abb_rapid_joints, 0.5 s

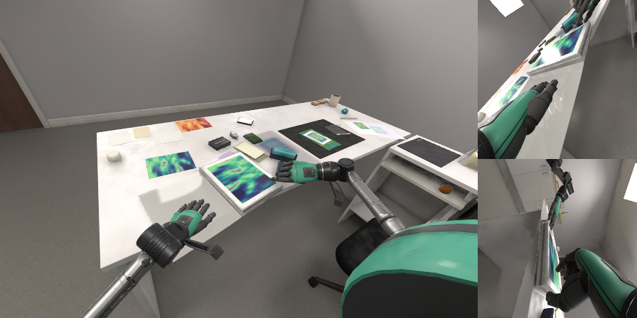R joints 6 50 21 72 120 -77 -132, 493 -481 41, 72 20 -66, 6 94 35, 27, tips 15 17 124, 15 76 126, 6 43 74, -10 40 66, -21 39 60. L joints 41 10 -62 98 12 -63 28, 459 -138 -27, 9 -8 -99, -76 64 -12, 32, tips 56 -104 74, 27 -144 96, 4 -156 98, -18 -146 96, -40 -122 87. Torso joints 189. Camera 163 -48 499, 65 -47 -60, -52 -85 10
T_ROB_R: MoveAbsJ [5.7,50.2,20.8,71.6,119.9,-77.3,-131.9], vmax, fine, tool0;
T_ROB_R: g_MoveTo 27.3;
T_ROB_R: Set_thumb [14.7,17.4,124.4];
T_ROB_R: Set_index [14.9,76.0,125.5];
T_ROB_R: Set_middle [6.3,43.2,73.8];
T_ROB_R: Set_ring [-9.7,39.8,65.8];
T_ROB_R: Set_little [-21.2,39.0,59.6];
T_ROB_L: MoveAbsJ [41.0,9.8,-62.1,98.2,12.1,-63.4,28.2], vmax, fine, tool0;
T_ROB_L: g_MoveTo 31.6;
T_ROB_L: Set_thumb [56.0,-103.6,73.9];
T_ROB_L: Set_index [26.7,-144.2,95.8];
T_ROB_L: Set_middle [4.4,-156.3,97.8];
T_ROB_L: Set_ring [-17.6,-146.0,95.9];
T_ROB_L: Set_little [-39.8,-121.5,87.1];
Set_torso [189.1];

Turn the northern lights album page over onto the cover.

T_ROB_R: MoveAbsJ [5.5,48.8,20.2,73.6,119.2,-75.3,-130.6], vmax, fine, tool0;
T_ROB_R: g_MoveTo 27.4;
T_ROB_R: Set_thumb [14.8,17.0,124.6];
T_ROB_R: Set_index [14.8,76.0,125.5];
T_ROB_R: Set_middle [6.2,43.2,73.8];
T_ROB_R: Set_little [-21.2,39.1,59.3];
T_ROB_L: MoveAbsJ [41.4,9.5,-62.1,97.5,13.1,-64.2,27.8], vmax, fine, tool0;
T_ROB_L: g_MoveTo 25.5;
T_ROB_L: Set_thumb [56.0,-103.6,73.8];
T_ROB_L: Set_index [26.6,-139.2,101.4];
T_ROB_L: Set_middle [4.3,-150.5,104.8];
T_ROB_L: Set_ring [-17.7,-142.6,100.1];
T_ROB_L: Set_little [-40.5,-124.0,83.6];
